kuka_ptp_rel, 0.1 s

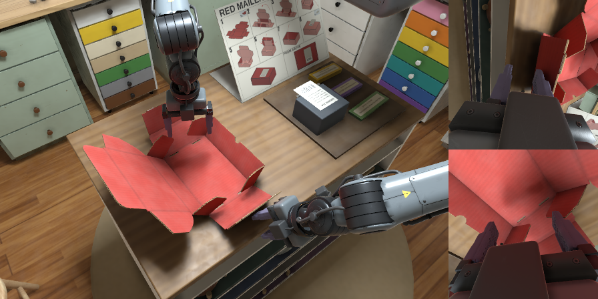R joints 84 17 -107 85 -71 -4 98, 489 -74 112, 1 0 -100, 87 -50 1, 94. L joints 53 59 -82 93 -39 6 116, 490 240 61, 21 -55 -81, -4 -83 56, 38. Torso joints 711. Base. Camera 780 481 787, -37 -51 -78, -81 59 0

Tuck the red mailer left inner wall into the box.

R: PTP_REL {A1 0.47, A2 0.50, A3 -0.64, A4 0.12, A5 0.30, A6 0.43, A7 -4.29}
L: PTP_REL {A1 -0.02, A2 -0.06, A3 -0.01, A4 -0.10, A5 0.03, A6 0.03, A7 -0.04}
